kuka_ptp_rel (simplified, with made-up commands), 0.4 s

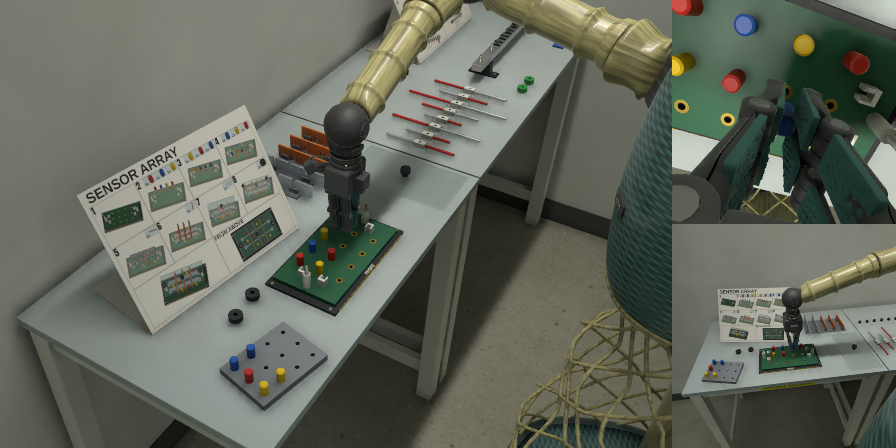R joints 101 40 66 109 93 71 -91, 697 -120 93, 0 1 -100, -36 -93 -1, 11. Torso joints 710. Camera 549 1049 1058, 11 -76 -64, -99 -15 1

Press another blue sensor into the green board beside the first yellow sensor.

PTP_REL {A1 -0.48, A2 0.15, A3 -0.33, A4 -0.12, A5 -0.37, A6 -0.65, A7 -0.57}
GRIP(0.1)
